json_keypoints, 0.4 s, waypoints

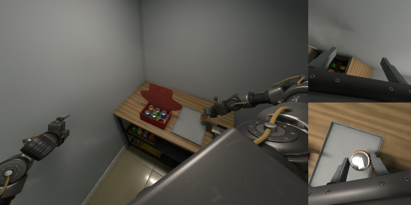R 359 -662 144, 42 -23 -87, -48 -88 0, 52. L 647 213 291, 82 -14 -55, 43 -47 77, 110. Base. Head -31 46. Camera 119 -43 813, 60 -36 -72, -51 -86 0
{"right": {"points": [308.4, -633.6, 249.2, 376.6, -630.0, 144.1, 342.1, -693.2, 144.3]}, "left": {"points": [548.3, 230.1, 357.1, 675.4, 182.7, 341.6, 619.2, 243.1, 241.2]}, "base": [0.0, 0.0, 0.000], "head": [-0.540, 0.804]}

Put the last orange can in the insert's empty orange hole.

{"right": {"points": [335.9, -568.4, 309.2, 402.6, -567.4, 204.1, 371.0, -625.5, 204.3]}, "left": {"points": [547.4, 229.5, 355.9, 674.5, 182.3, 340.6, 619.0, 244.0, 240.6]}, "head": [-0.538, 0.804]}
